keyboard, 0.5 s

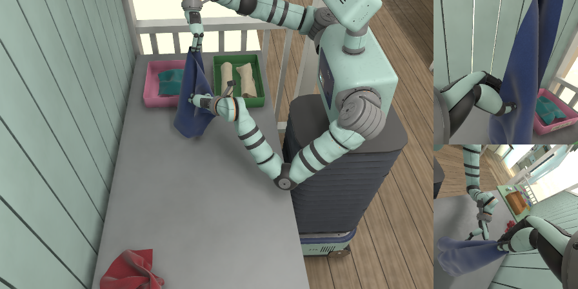R -80 643 951, -15 99 0, 19 3 -98, 0, tips 12 34 106, 17 42 105, 2 42 106. L -79 833 937, -13 51 85, 99 9 10, 14, tips 13 -26 104, 18 -53 106, 3 -53 105. Base. Camera 1067, -1 76 65, 100 2 0

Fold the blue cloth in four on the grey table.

L> a3 f25
